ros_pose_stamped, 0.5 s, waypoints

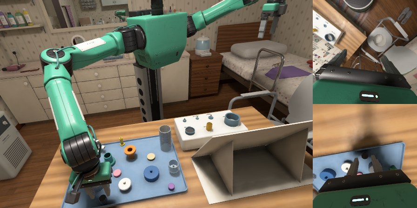R 551 -687 56, -1 0 -100, -51 -86 1, 40. L 597 211 414, 0 0 -100, 0 100 0, 110. Base. Camera 927 -697 579, -69 49 -53, 62 78 -8
right_pose: {position: {x: 0.5505, y: -0.6874, z: 0.0559}, orientation: {x: 0.965, y: -0.262, z: -0.003, w: 0.003}}
right_gripper: {position: 0.0400}
left_pose: {position: {x: 0.5970, y: 0.2114, z: 0.4141}, orientation: {x: 0.000, y: -1.000, z: -0.001, w: 0.001}}
left_gripper: {position: 0.1100}
base: {forward: 0.0000, left: 0.0000, turn_left: 0.000}

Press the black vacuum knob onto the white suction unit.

right_pose: {position: {x: 0.5513, y: -0.6877, z: 0.0301}, orientation: {x: 0.965, y: -0.262, z: -0.003, w: 0.003}}
left_pose: {position: {x: 0.5968, y: 0.2115, z: 0.4142}, orientation: {x: 0.000, y: -1.000, z: 0.000, w: 0.000}}
